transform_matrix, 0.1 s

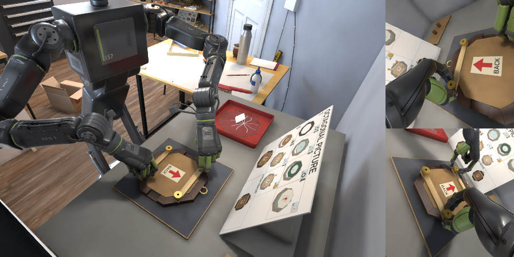R 456 -202 54, -1 -1 -100, 71 71 -1, 28, tips 15 25 124, 24 68 125, 6 69 125, -10 40 63, -22 40 57. L 571 -36 54, -1 1 -100, -78 63 1, 28, tips 15 -26 124, 23 -69 125, 6 -68 125, -10 -41 62, -21 -39 56. Base. Camera 879 -453 632, -50 59 -64, 74 67 4
right matrix: -0.708 0.706 -0.005 0.456 0.706 0.708 -0.009 -0.202 -0.003 -0.010 -1.000 0.054; gripper: 0.028; thumb: 0.015 0.025 0.124; index: 0.024 0.068 0.125; middle: 0.006 0.069 0.125; ring: -0.010 0.040 0.063; little: -0.022 0.040 0.057
left matrix: -0.631 -0.776 -0.007 0.571 -0.776 0.631 0.008 -0.036 -0.002 0.010 -1.000 0.054; gripper: 0.028; thumb: 0.015 -0.026 0.124; index: 0.023 -0.069 0.125; middle: 0.006 -0.068 0.125; ring: -0.010 -0.041 0.062; little: -0.021 -0.039 0.056
base: 0.000 0.000 0.000

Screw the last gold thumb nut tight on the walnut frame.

right matrix: -0.921 0.390 -0.006 0.457 0.390 0.921 0.003 -0.203 0.006 0.000 -1.000 0.054; thumb: 0.015 0.026 0.124; index: 0.024 0.068 0.126; ring: -0.010 0.040 0.065; little: -0.022 0.040 0.059
left matrix: -0.311 -0.950 -0.003 0.572 -0.950 0.311 0.002 -0.037 -0.001 0.003 -1.000 0.054; thumb: 0.015 -0.025 0.124; ring: -0.010 -0.041 0.064; little: -0.021 -0.039 0.058
